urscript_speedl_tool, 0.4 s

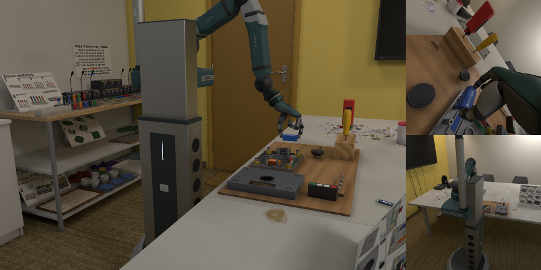R 351 313 1341, -4 99 -17, 94 -2 -35, 35, tips 15 12 124, 15 79 125, 6 45 63. Base. Camera 416, 0 22 97, 100 1 0

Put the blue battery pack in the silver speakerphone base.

speedl(in_tool([-0.081, -0.057, 0.101, 0.03, 0.01, 0.21]), a=5)
rq_move(202)
set_thumb([0.000, 0.000, 0.000])
set_index([0.000, 0.000, 0.000])
set_middle([0.000, 0.000, 0.000])
set_base([0.000, 0.000, 0.000])
